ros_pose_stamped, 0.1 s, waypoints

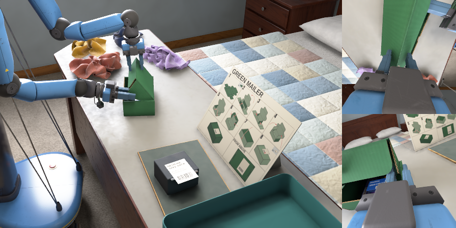R 523 -59 105, 98 -8 -17, -8 -100 -3, 22. L 545 77 164, 7 0 -100, -100 1 -7, 41. Base. Camera 509 -1539 1022, 10 82 -57, 99 -12 1
right_pose: {position: {x: 0.5229, y: -0.0591, z: 0.1052}, orientation: {x: 0.765, y: -0.043, z: 0.642, w: 0.014}}
right_gripper: {position: 0.0217}
left_pose: {position: {x: 0.5455, y: 0.0769, z: 0.1641}, orientation: {x: -0.702, y: 0.711, z: -0.026, w: 0.026}}
left_gripper: {position: 0.0414}
base: {forward: 0.0000, left: 0.0000, turn_left: 0.000}

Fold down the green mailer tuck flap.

right_pose: {position: {x: 0.5242, y: -0.0575, z: 0.1069}, orientation: {x: 0.768, y: -0.045, z: 0.639, w: 0.013}}
right_gripper: {position: 0.0220}
left_pose: {position: {x: 0.5458, y: 0.0769, z: 0.1598}, orientation: {x: -0.702, y: 0.711, z: -0.025, w: 0.025}}
left_gripper: {position: 0.0405}
base: {forward: -0.0001, left: -0.0005, turn_left: 0.001}
